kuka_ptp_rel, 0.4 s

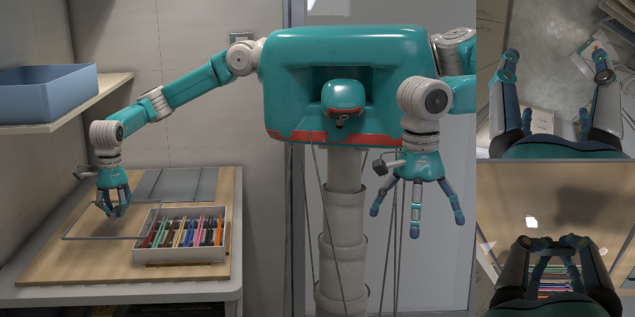R joints 2 65 -6 96 -116 88 34, 351 -546 872, 1 0 -100, -90 43 -1, 19, tips 0 -15 122, 16 0 123, 0 17 122, -17 0 122. L joints 74 47 -66 89 -95 90 -34, 503 204 1010, 0 0 -100, 0 -100 0, 126, tips 0 73 123, 73 0 123, 0 -73 123, -73 0 123. Torso joints 520. Base. Camera 1394 208 1387, -89 -34 -29, -35 94 -4

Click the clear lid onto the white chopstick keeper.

R: PTP_REL {A1 -0.03, A2 -4.73, A3 -4.93, A4 17.30, A5 -5.48, A6 5.21, A7 16.93}
R: GRIP(3.8)
